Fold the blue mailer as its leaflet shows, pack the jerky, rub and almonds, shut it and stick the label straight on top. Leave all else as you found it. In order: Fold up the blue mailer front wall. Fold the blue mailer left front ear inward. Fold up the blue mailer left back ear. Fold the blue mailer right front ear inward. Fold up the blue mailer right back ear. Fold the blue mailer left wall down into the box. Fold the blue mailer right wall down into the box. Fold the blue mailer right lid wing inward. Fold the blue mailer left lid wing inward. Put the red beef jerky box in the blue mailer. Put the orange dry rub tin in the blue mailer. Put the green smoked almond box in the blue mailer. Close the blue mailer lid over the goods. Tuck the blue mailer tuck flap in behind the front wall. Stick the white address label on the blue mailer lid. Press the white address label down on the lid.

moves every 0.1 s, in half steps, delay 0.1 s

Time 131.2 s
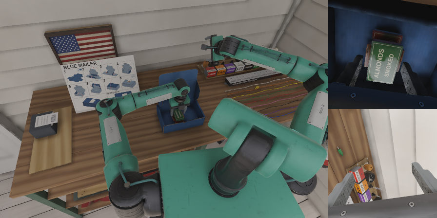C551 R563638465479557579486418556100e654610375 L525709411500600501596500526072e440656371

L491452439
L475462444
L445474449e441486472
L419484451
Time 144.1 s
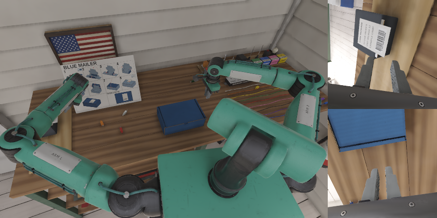C551 R566688424499600502472498596012e649624383 L365689397437575479571567524030e386634317

L493514500497500515500
L487530500492500526500
L480542500488500534500
L478546501485500539500
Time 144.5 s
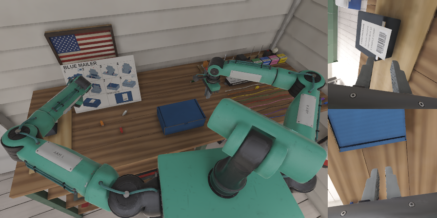C551 R566688423499600502472498596012e649624383 L363694398428565476561576521030e388636322

L477542500486500538500
L476534498490502533500
L472520494494502522500
L469510489495500514500e506508511
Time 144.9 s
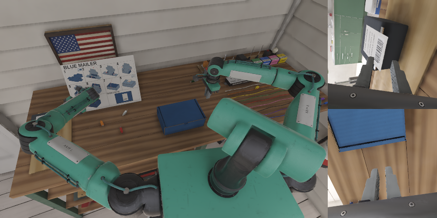C551 R566688424499600502472498596012e649624383 L357703398414542472540591513030e391641328

L470504488498500507500e501500504
L477500490500500503470
L490498493
L498496497500500500500
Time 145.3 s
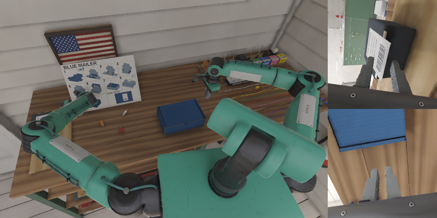C551 R566688424499600502472498596012e649624383 L351704396412538471536592512020e390641328

hold
hold
hold
hold
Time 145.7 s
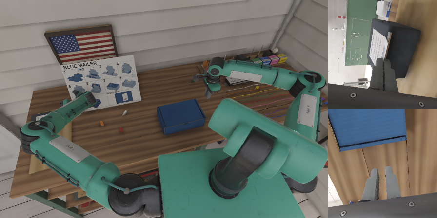C551 R567688423499600502472498596012e649624383 L351703396411536471534593511001e391641328

hold
L504490499504500492500
L507468500506500488500
L510440500508500484500
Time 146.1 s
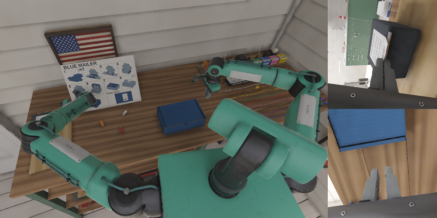C551 R566688424499600502472498596012e649624383 L351702396412538471536593511000e390640327

L512418499507500482500
L516414498507500482500
L523424500505502484500e495468484
L538442504503508490500e498474491
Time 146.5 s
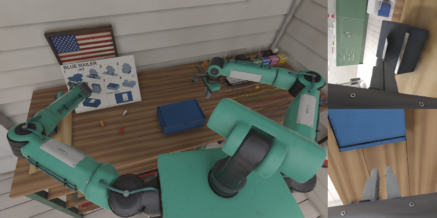C551 R567688423499600502472498596012e649624383 L354686397417550474547587515000e387633320

L559458505501514494500e500478493
L593472507500522497500
L622478507500530500500
L637488508500534500500
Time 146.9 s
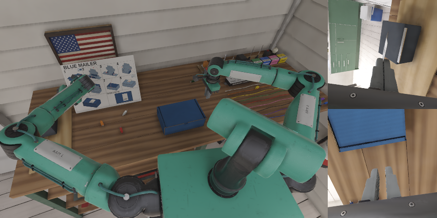C551 R566688424499600502472498596012e649624383 L368678398417554485553584510000e387630318

L640494508499536498500e514492527
L644500510499536498500e518486537
L646502509499536498500e523490546
L644506510499536498500e529492554
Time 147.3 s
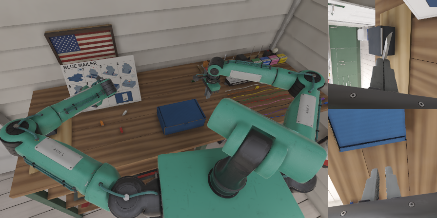C551 R566688424499600502472498596012e649624383 L397678400416554506554584495000e389628324

L647506511499536498500e543470566
L646506509500536500500e552458571
L646502509500536500500e559452573
L646504509499536498500e570456578
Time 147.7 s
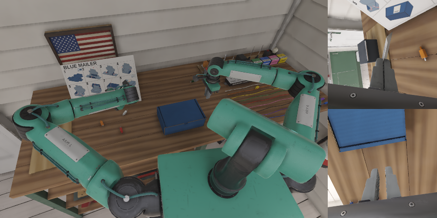C551 R566688424499600502472498596012e649624383 L427679402421554528551584481000e399621337

L646504509499536498500e577456577
L646506509499536498500e584468577
L644504508500536497500e588476571
L646504506500536497500e597466567
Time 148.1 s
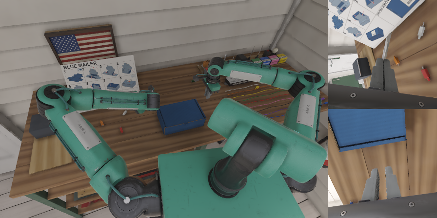C551 R567688424499600502472498596012e649624383 L458680404431555547545583468000e416613353

L644502508499536498500e600470562
L646502506499536498500e599486557
L646504506499536498500e596500552
L646504506499536498500e595506548
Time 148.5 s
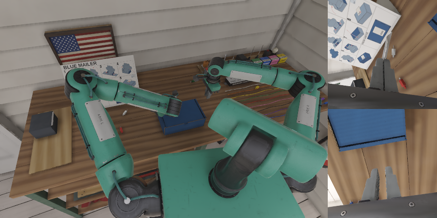C551 R567688424499600502472498596012e649624383 L488681405446556563536583457000e437609365

L646504506499536498500e594506541
L645504505500538497500e594506534
L645504505500538497500e592508528
L628502503500532497500e581508521
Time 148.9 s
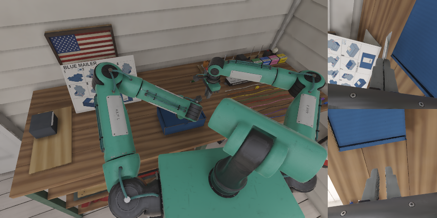C551 R567688424499600502472498596012e649624383 L519682407465557574524582448000e458609372

L602500502500526500500
L558498501500516500500
L520498500
hold
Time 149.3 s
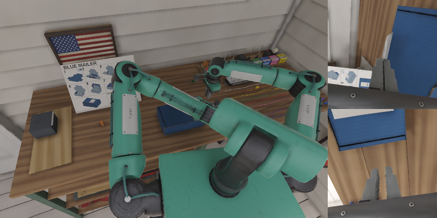C551 R567688424499600502472498596012e649624383 L538683407476557578516582445000e467610374

hold
hold
hold
L496500498
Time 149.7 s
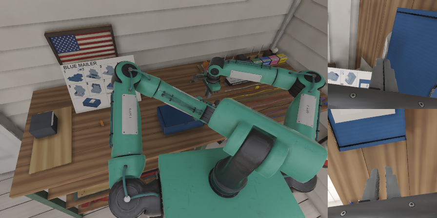C551 R567688424499600502472498596012e649624383 L537683407477557578516582445000e467610374

L493500498
hold
hold
hold
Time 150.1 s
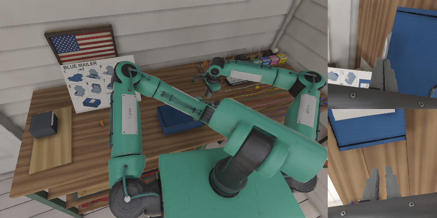C551 R567688424499600502472498596012e649624383 L537683407477557578516582445000e466610374

L493514498
R494500495 L488530497
R468506484 L491536495
R436512473502502499500 L497532490
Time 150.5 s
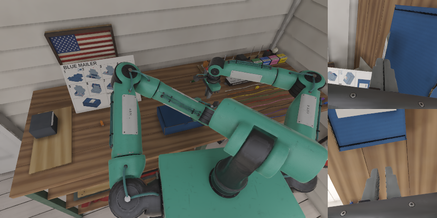C551 R566688423499600502472498596012e648624383 L535687407477557578516582445000e466614375

R410518461 L501528484
R393522453e420502534 L501526482
R395524452501500502500 L504526482
R407526458 L504526482
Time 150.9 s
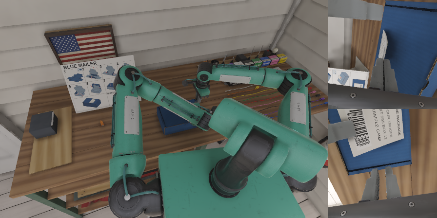C551 R547692416500600502473498596012e632625390 L536693405477557578516582445000e469618376

R435530472 L503528485e512516506
R458538482 L503528485
R483546491 L503528488
R494550495 L503528490
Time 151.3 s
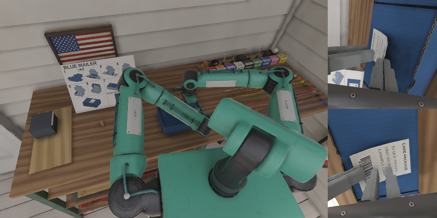C551 R535700410500600502473498596012e623629393 L537699402477557579516582445000e472622378

R499536498501500502500 L501518494
R499522498e498508501
R499512498
R499510498
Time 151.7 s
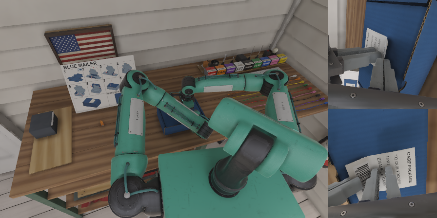C551 R535707410499600503473497596012e623631394 L537702401476557579516582446000e472623378

R499512498
hold
hold
L499494498499502498514
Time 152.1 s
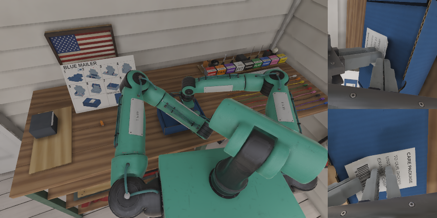C551 R535707410499600503473497596012e623631394 L537702401476557579516583446000e472623378

L499488498
L505486481499500498500
L510486457
R500506500 L507480447494500499500
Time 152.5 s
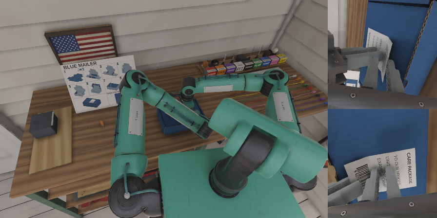C551 R535707410499600502473497596012e623631393 L538700398477557579516582445014e473623378

R500500500 L493474458490500497500e484482495
R500492500 L472466464482498493500e447470490
R499488498 L455458464475498491504
R499488496503500500500 L430458471472494486500
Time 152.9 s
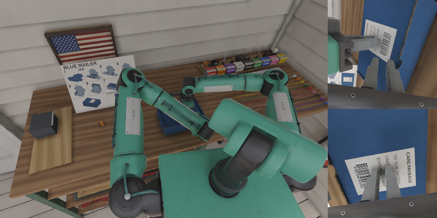C551 R535706411499600503473497596012e623631393 L533694390479567571520574436017e464618376

R499494496504500499540 L407466478472490484505
R499498498506500501540 L391472486473486481500
R499500498504500502540 L383472489473484481505e336496427
R500502497503500500533 L379472490473482481500e339498409
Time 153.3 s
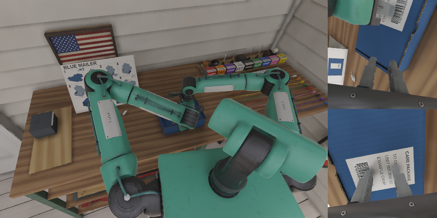C551 R534705410498600506473494596053e624630393 L512688387483582554535556425027e432616365

R500506497 L382472487475484481503e354508398
R499510498 L397476488477486483500e376512401
R500510500 L417480491482488486500
R502510499492500499500 L454488495490492493500
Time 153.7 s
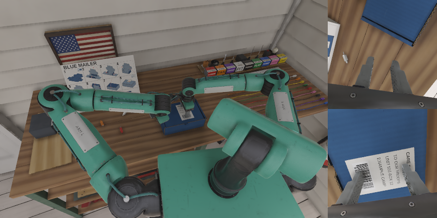C551 R534706410499600506473494596068e624631393 L490683385490592538548538421030e406618345

R502510499488502497500
R502508499490502497500
hold
R502506499500500500500
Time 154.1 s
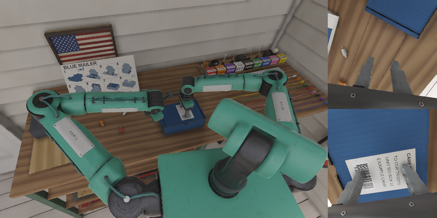C551 R534707410500600500474500596068e622632394 L488682385490593537550537421030e404618343

hold
hold
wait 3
L501500502
hold
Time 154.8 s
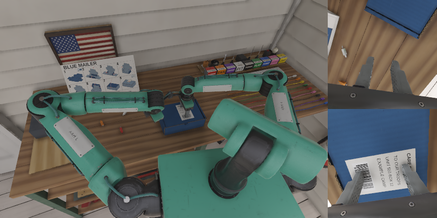C551 R534707410500600500473500596068e623632394 L488682385490592537550537421030e404618343

hold
L502498499
hold
R503490498
R506462498
R519428498
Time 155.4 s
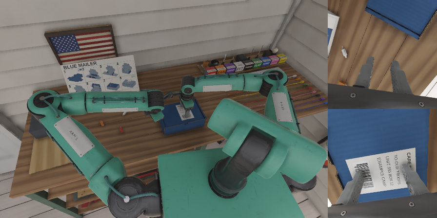C551 R535704410500600500473501596068e623631393 L488682385490593536550537421030e405618343

R542406498e538450484
R553404497
R552410498
R537438499
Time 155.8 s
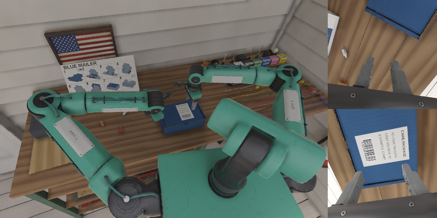C551 R544685410500600500473500596068e633621389 L488682385490592537550537421030e404618343

R518470501
hold
hold
hold
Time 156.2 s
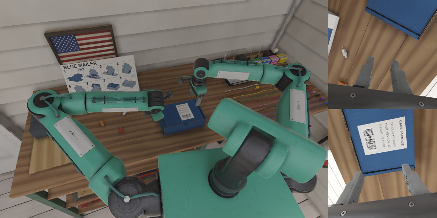C551 R546681411500600500473500596068e635620388 L488682385490593537550537421030e404618343

hold
hold
hold
hold
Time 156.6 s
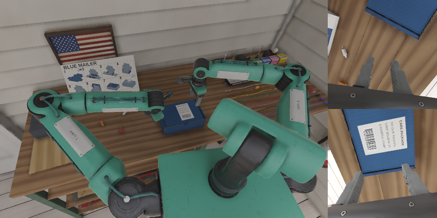C551 R546681411500600500473500596068e634620388 L488682385490592537550537421030e405618343

hold
hold
hold
hold
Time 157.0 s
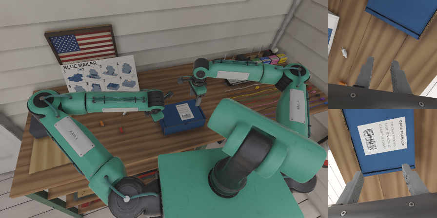C551 R546681411500600500473500596068e634620388 L488682385490592537550537421030e405618343

done
